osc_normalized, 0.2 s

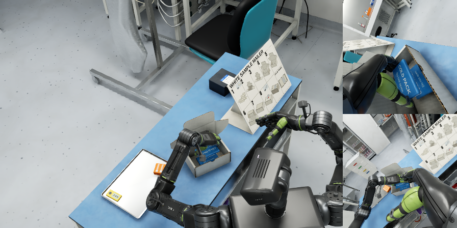R 376 -42 365, -17 89 -42, 97 8 -21, 96, tips 15 -12 123, 21 106 124, 4 106 125, -13 107 122, -28 104 102. L 524 170 86, 26 10 -96, -36 93 0, 96, tips 15 12 123, 20 -100 125, 4 -100 125, -12 -93 121, -27 -93 108. Base. Camera -628 258 1593, 68 3 -73, -7 -99 -11

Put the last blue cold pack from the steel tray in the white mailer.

[0.000, 0.000, 0.000, 0.000, 0.000, 0.000, -1.00, 0.000, 0.000, 0.000, 0.000, 0.000, 0.000, 0.000, 0.000, 0.000, 0.000, 0.000, 0.000, 0.000, 0.000, 0.000, 0.007, -0.003, -0.194, 0.000, 0.000, -0.006, -0.71, 0.000, 0.000, 0.000, 0.000, 0.000, 0.000, 0.000, 0.000, 0.000, 0.000, 0.000, 0.000, 0.000, 0.000, 0.000, 0.000, 0.000, 0.000]
